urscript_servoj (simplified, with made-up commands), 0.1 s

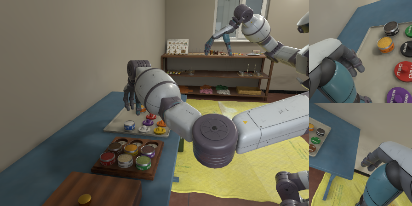R joints 117 76 -43 126 -97 97 -135, 591 -364 1117, 0 0 -100, 100 0 0, 119, tips 21 -14 152, 30 130 154, 6 130 155. L joints 107 36 -57 83 67 -72 6, 921 149 884, -1 0 -100, -84 54 1, 59, tips 22 -18 154, 34 -98 155, 9 -98 155. Torso joints 285. Base. Camera 439 960 1265, 39 -85 -35, -91 -40 -2
right: servoj([2.0419, 1.3289, -0.7519, 2.1996, -1.6938, 1.6990, -2.3538])
right: rq_move(0)
right: set_thumb([0.021, -0.014, 0.152])
right: set_index([0.030, 0.130, 0.154])
right: set_middle([0.006, 0.130, 0.155])
left: servoj([1.8620, 0.6281, -0.9898, 1.4408, 1.1732, -1.2580, 0.1083])
left: rq_move(128)
left: set_thumb([0.022, -0.018, 0.154])
left: set_index([0.034, -0.098, 0.155])
left: set_middle([0.009, -0.098, 0.155])
set_torso([0.285])
set_base([0.000, 0.000, 0.0000])

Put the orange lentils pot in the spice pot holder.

right: servoj([2.0409, 1.3302, -0.7516, 2.1995, -1.6928, 1.6965, -2.3540])
left: servoj([1.8949, 0.5362, -1.0338, 1.3930, 1.1316, -1.2439, 0.1621])
set_base([0.000, 0.000, -0.0001])
